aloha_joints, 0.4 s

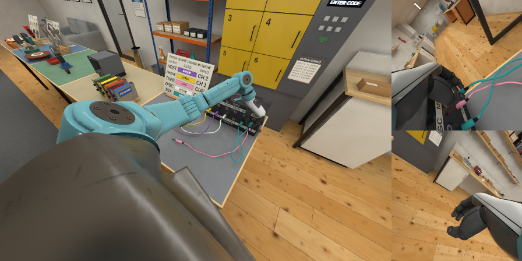R joints 107 90 -98 122 72 -63 36, 428 -402 1123, 0 0 -100, 100 0 0, 24, tips 15 27 124, 23 66 125, 7 67 125. L joints 54 31 -27 61 73 -84 -62, 570 276 986, 1 1 -100, -37 93 0, 7, tips 15 -35 124, 25 -56 126, 6 -58 125. Torso joints 394. Base. Head 55 48. Camera 87 64 1449, 39 54 -75, 82 -58 0
[0.949, 0.537, -0.468, 1.063, 1.274, -1.461, -1.076, 0.07, 0.015, -0.035, 0.124, 0.025, -0.056, 0.126, 0.006, -0.058, 0.125, 1.870, 1.569, -1.717, 2.129, 1.252, -1.101, 0.637, 0.25, 0.015, 0.027, 0.124, 0.023, 0.066, 0.125, 0.007, 0.067, 0.125, 0.394, 0.000, 0.000, 0.000, 0.954, 0.842]

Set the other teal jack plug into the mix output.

[0.991, 0.515, -0.475, 0.981, 1.268, -1.458, -1.117, 0.00, 0.017, -0.060, 0.114, 0.021, -0.043, 0.121, 0.005, -0.046, 0.120, 1.870, 1.569, -1.717, 2.129, 1.252, -1.101, 0.637, 0.26, 0.015, 0.027, 0.124, 0.024, 0.066, 0.125, 0.007, 0.067, 0.125, 0.394, 0.000, 0.000, 0.000, 0.952, 0.842]
